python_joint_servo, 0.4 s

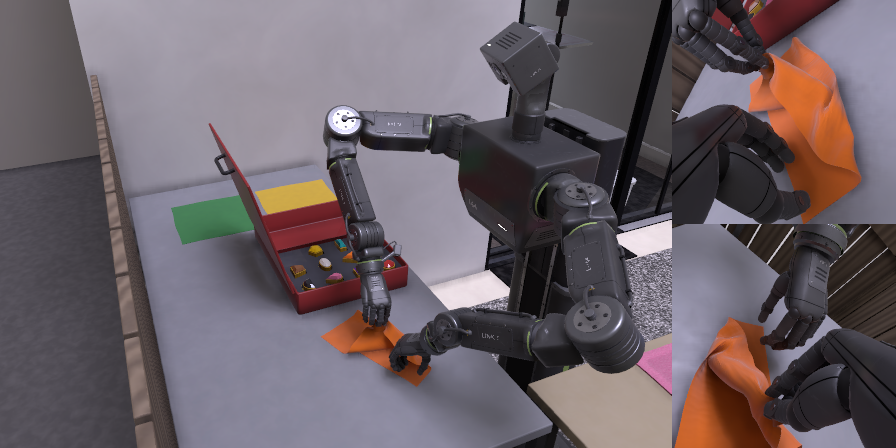R joints 101 24 -130 113 71 -17 19, 403 16 78, 0 1 -100, 17 99 1, 0, tips 13 32 105, 19 43 106, 3 40 105, -11 38 102, -23 39 92. L joints 77 60 -115 124 47 -29 23, 383 134 31, 0 -1 -100, -50 87 -1, 26, tips 13 -20 105, 17 -59 105, 3 -59 105, -11 -59 102, -23 -61 92. Torso joints 731. Base. Camera 876 946 951, -31 -80 -51, -93 37 -2
right.servo_j([1.757, 0.419, -2.267, 1.972, 1.243, -0.292, 0.331])
right.gripper.move(0.000)
right.move_thumb(0.013, 0.032, 0.105)
right.move_index(0.019, 0.043, 0.106)
right.move_middle(0.003, 0.040, 0.105)
right.move_ring(-0.011, 0.038, 0.102)
right.move_little(-0.023, 0.039, 0.092)
left.servo_j([1.352, 1.048, -2.012, 2.169, 0.826, -0.501, 0.398])
left.gripper.move(0.026)
left.move_thumb(0.013, -0.020, 0.105)
left.move_index(0.017, -0.059, 0.105)
left.move_middle(0.003, -0.059, 0.105)
left.move_ring(-0.011, -0.059, 0.102)
left.move_little(-0.023, -0.061, 0.092)
torso.move(0.731)
base.move(0.000, 0.000, 0.000)

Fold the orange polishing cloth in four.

right.move_thumb(0.014, 0.044, 0.101)
right.move_index(0.017, 0.035, 0.103)
right.move_middle(0.004, 0.038, 0.104)
left.servo_j([1.320, 1.024, -2.029, 2.128, 0.814, -0.460, 0.363])
left.move_ring(-0.011, -0.060, 0.102)
